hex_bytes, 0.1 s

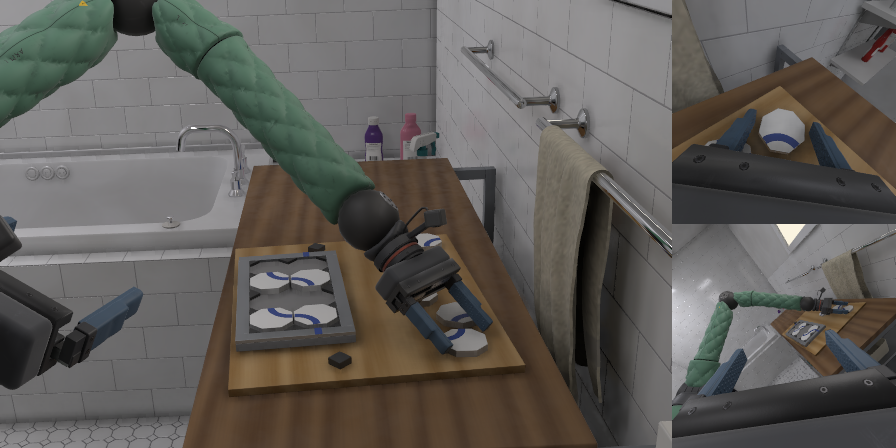R -223 253 584, 29 10 95, 86 41 -30, 110. L 150 532 966, 57 56 -60, -73 0 -68, 75. Base. Camera 1404, -1 36 93, 100 4 0

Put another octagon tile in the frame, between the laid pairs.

8008008008008008000008008007FA7F88187F587A800800800
